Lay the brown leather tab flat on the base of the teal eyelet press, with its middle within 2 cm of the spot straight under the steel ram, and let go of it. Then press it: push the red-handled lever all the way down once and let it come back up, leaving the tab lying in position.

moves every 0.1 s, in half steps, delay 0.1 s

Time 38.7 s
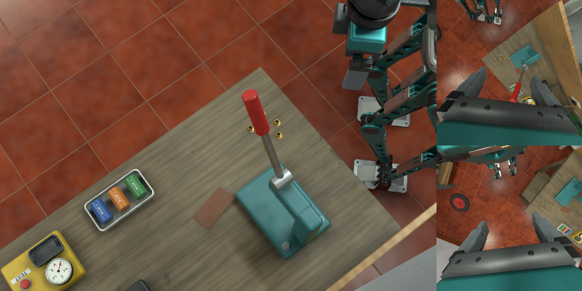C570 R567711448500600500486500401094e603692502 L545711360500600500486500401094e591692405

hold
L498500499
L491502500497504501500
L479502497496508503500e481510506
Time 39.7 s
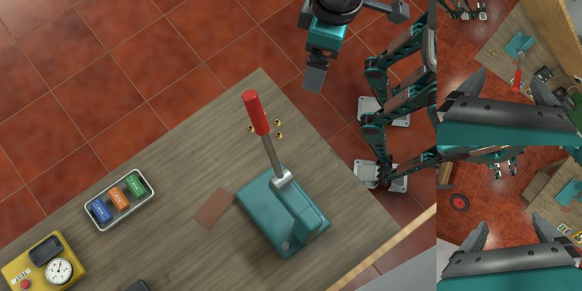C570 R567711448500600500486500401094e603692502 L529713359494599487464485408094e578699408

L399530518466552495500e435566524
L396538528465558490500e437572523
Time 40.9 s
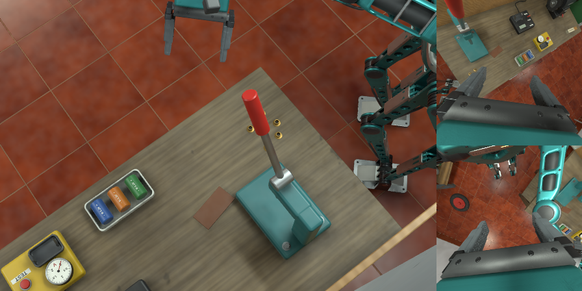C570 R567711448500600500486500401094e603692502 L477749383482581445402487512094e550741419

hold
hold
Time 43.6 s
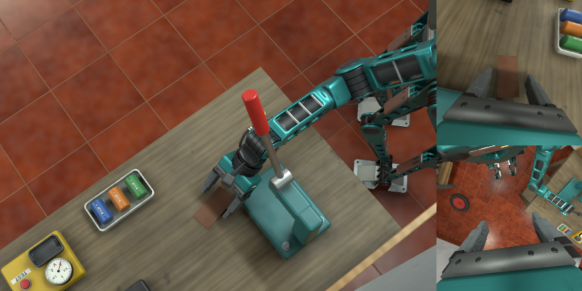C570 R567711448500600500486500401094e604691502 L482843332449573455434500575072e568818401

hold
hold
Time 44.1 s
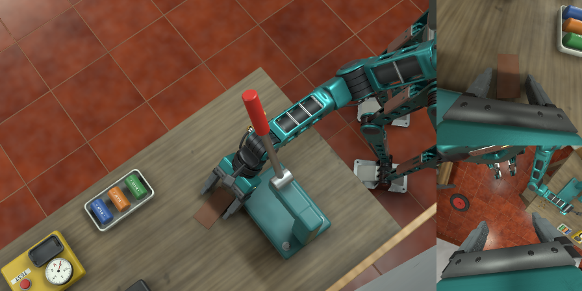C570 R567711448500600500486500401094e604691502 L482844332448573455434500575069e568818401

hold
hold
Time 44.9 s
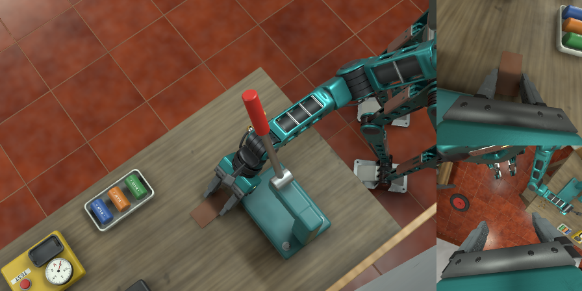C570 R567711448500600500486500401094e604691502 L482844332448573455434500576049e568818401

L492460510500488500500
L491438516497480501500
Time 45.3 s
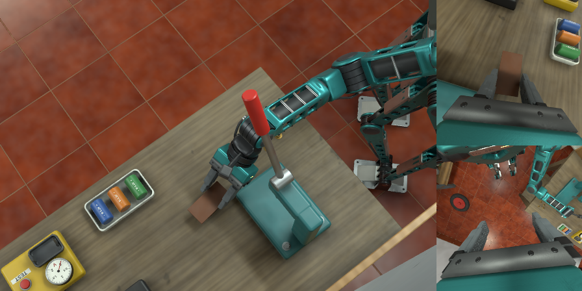C570 R567711448500600500486500401094e604691502 L481833336455572448425500566049e564813406

L528476515497466501500
L536492513497464501500e508502523
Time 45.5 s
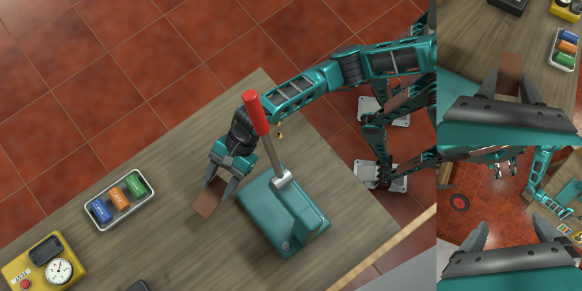C570 R567711448500600500486500401094e604691502 L483830337460572443418501558049e563812408

L541498513497464501500
L543502512496464500500
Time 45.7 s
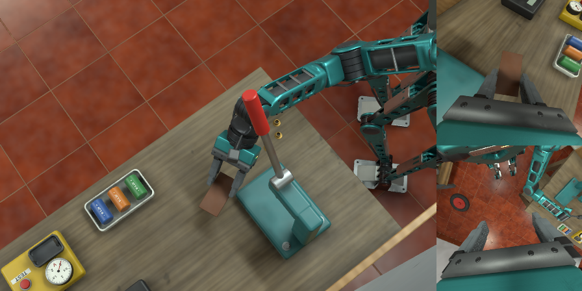C570 R567711448500600500486500401094e604691502 L487830338468571437411501546049e564812410

L543502512497464501500e512506511
L543502512498464499500e512512500
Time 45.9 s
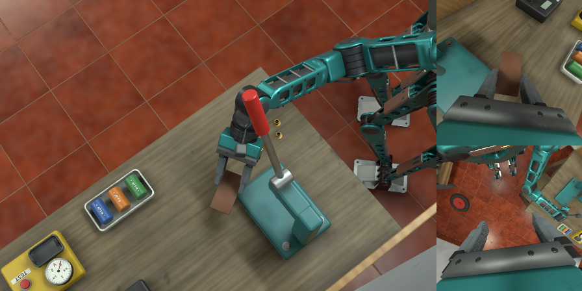C570 R567711448500600500486500401094e604691501 L493830340479570432405501531049e566813413

L545504513498464499500e510514494
L544504515497464501500e508512493
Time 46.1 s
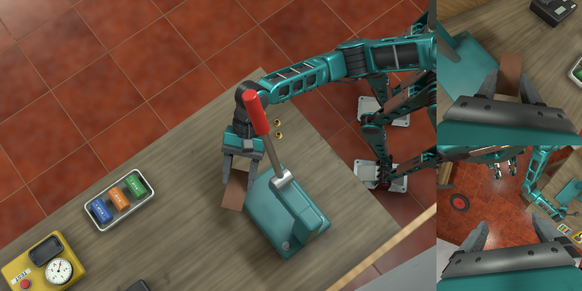C570 R567711448500600500486500401094e604692501 L498830342488569429402501517049e567814413

L544502515497462501500e505504498
L544502515498464499500
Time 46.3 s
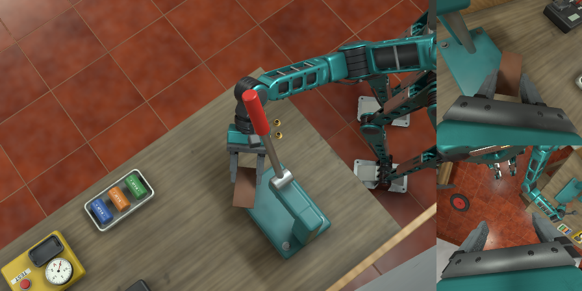C570 R567711448500600500486500401094e604691501 L503830343498568427400501503049e568815413

L541502516498464499500
L540502515497466501500
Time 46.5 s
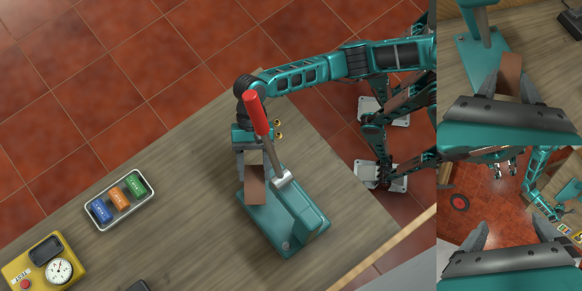C570 R567711448500600500486500401094e604691502 L508831345508568427401501489049e568814414

L535502515497470501500
L530502512498478499500
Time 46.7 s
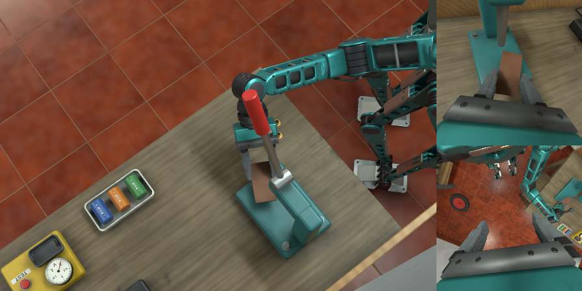C570 R567711448500600500486500401094e604691502 L512831347516567428402500478049e568814415

L520500509498484499500
L510500503
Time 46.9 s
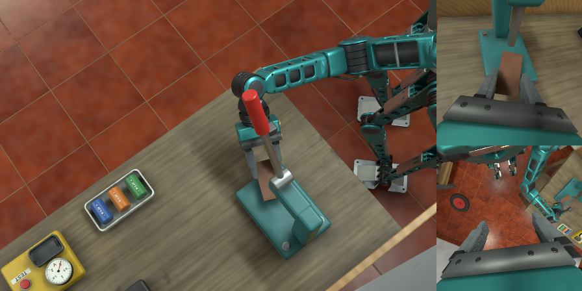C570 R567711448500600500486500401094e604691502 L514831348521567429404500472049e568814415

L502500501500496500500
hold
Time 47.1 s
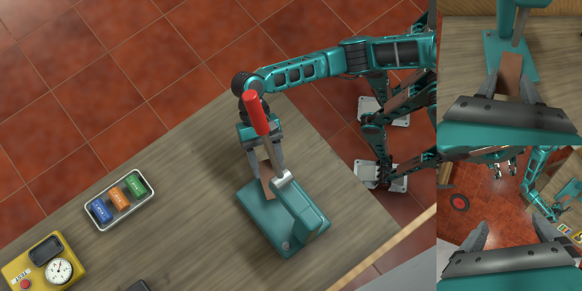C570 R567711448500600500486500401094e604691502 L515831348522567429404500470049e568814415

L501500498
L502500496
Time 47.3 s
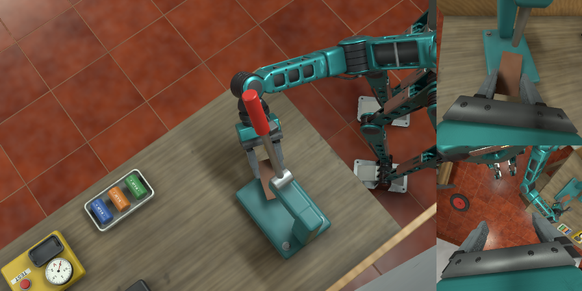C570 R567711448500600500486500401094e604691502 L515831348522567429405500470049e568813415

L505504482
L509508466
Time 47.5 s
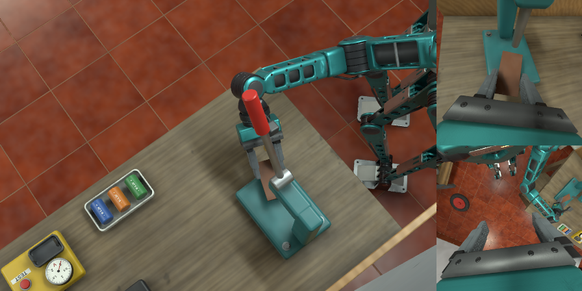C570 R567711448500600500486500401094e604691502 L515831346522567429405500470049e568814415

L513510455
L514512453
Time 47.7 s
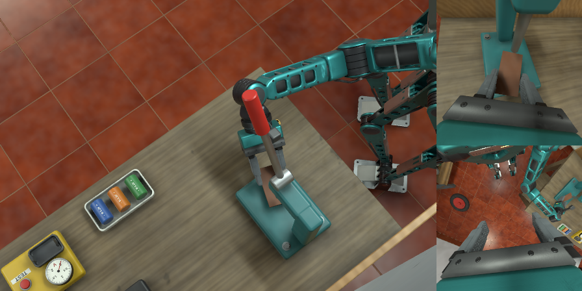C570 R567711448500600500486500401094e604691502 L517832341522567429405500470049e568815412

L511516463
L508520477
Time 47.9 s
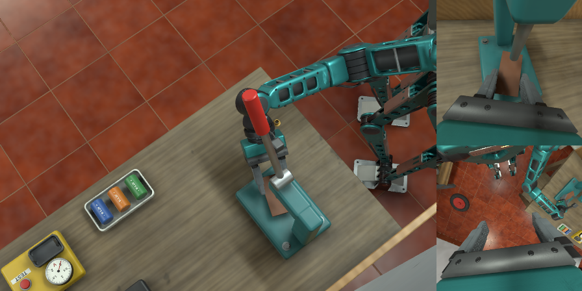C570 R567711448500600500486500401094e604691502 L518834337522567429405500470049e568816410

L504516489
L502510496500500500514
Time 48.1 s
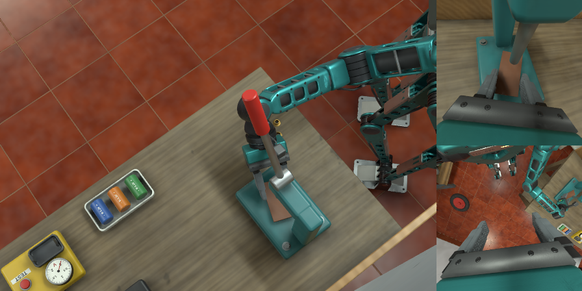C570 R567711448500600500486500401094e604691502 L518836336522567429405500470049e569817410

L500506500
hold
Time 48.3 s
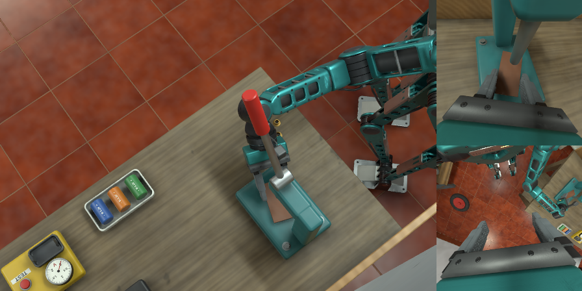C570 R567711448500600500486500401094e604691502 L518836336522567429404500470056e569817410

hold
hold
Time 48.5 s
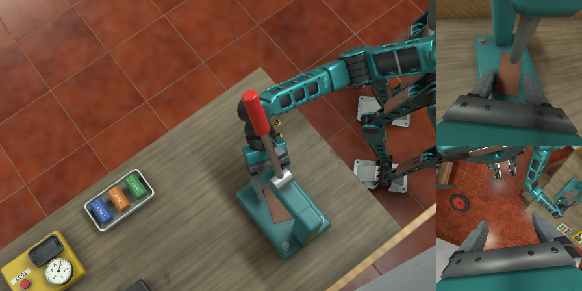C570 R567711448500600500486500401094e604691502 L518836336522567429405500470063e569817410

hold
hold
L496492516
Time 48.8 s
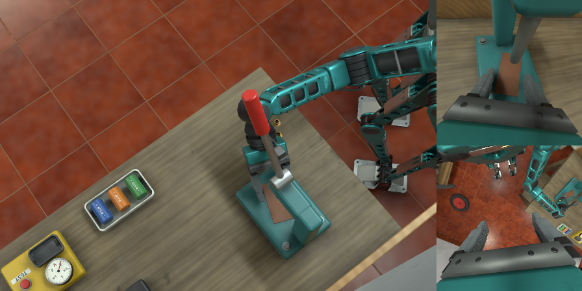C570 R567711448500600500486500401094e604691502 L518836336522567429405500470063e569817410

L491482534
L484462550500504500500
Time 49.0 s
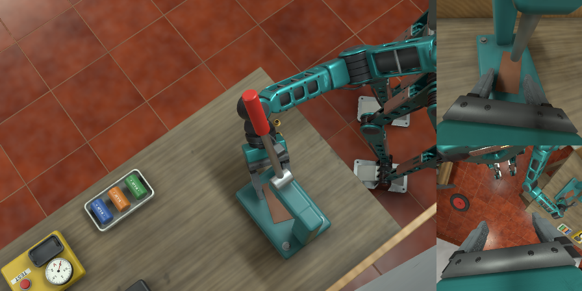C570 R567711448500600500486500401094e604691502 L518835339522567429405500470063e569816412

L482446558499506497500e495484527
L483424552495512493500
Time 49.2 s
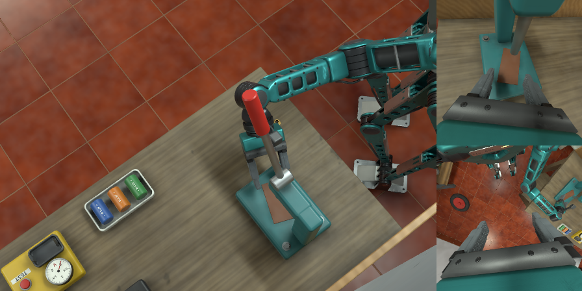C570 R567711448500600500486500401094e604691502 L515829346521566428404501473063e568814415

L485406540492520489489
L488396530491524488500
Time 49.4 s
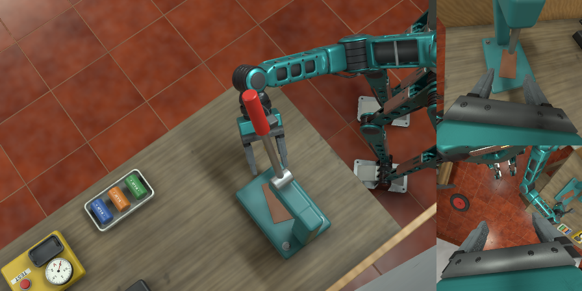C570 R567711448500600500486500401094e604692501 L514819350518563425402504480063e567812418

L491392525490526485500
L491390520488526484500e487486500
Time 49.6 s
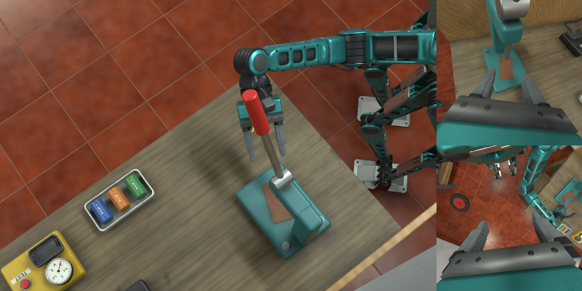C570 R567711448500600500486500401094e604692501 L513807353513560421401508490052e566809420

L491392520488526484500e484490487
L492394519488526484500e481480494
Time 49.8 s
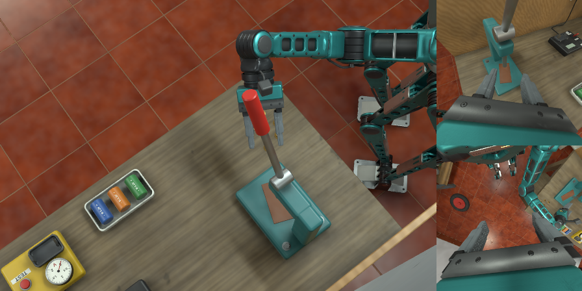C570 R567711448500600500486500401094e604692501 L512798355510556418401513497052e565808419

L492392519489526487500e477470504
L491390516489526487500
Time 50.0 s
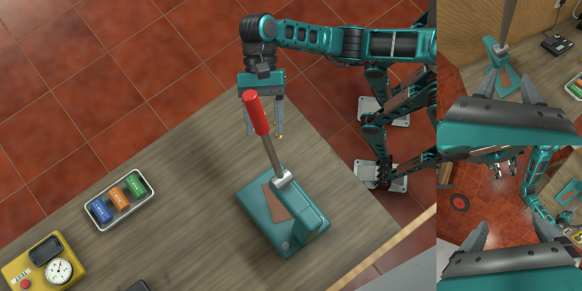C570 R567711448500600500486500401094e604692501 L511786357505552415402518506052e563806418

L492390514490526485500
L492390510491524488500
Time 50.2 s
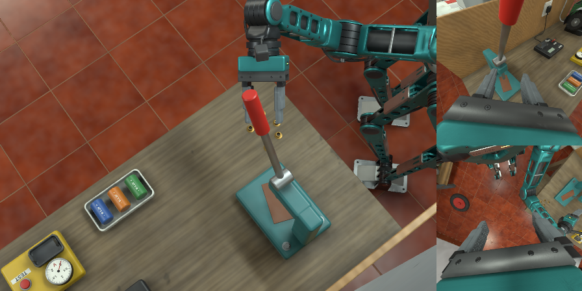C570 R567711448500600500486500401094e604692501 L510771359497548413405525517052e558800420

L493392508491522488500
L495398504491520488500
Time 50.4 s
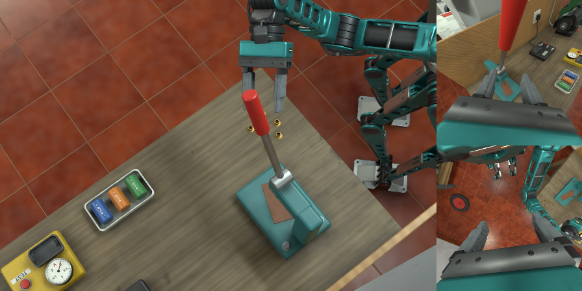C570 R567711448500600500486500401094e604692501 L509759360492546411408530524052e555793421

L496408503491518491500e475448496
L497428501494512494500e480458491
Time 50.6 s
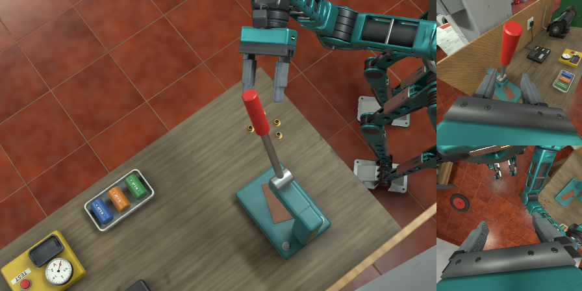C570 R567711448500600500486500401094e604692501 L509748360487543411411534529052e553787420

L498452499496508495500
L498476499
